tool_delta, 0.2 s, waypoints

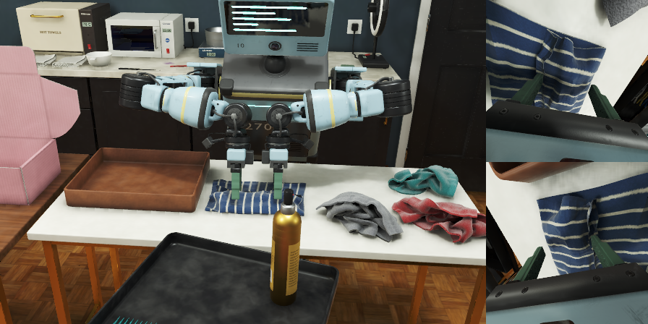R -13 636 1158, -1 96 -29, 5 29 96, 84. L 99 638 1163, -1 96 -29, -4 -29 -96, 84. Base. Camera 1477, 0 43 90, 100 -1 0

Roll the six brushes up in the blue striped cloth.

R500500501498500500513 L500500500502500499515 B500500500
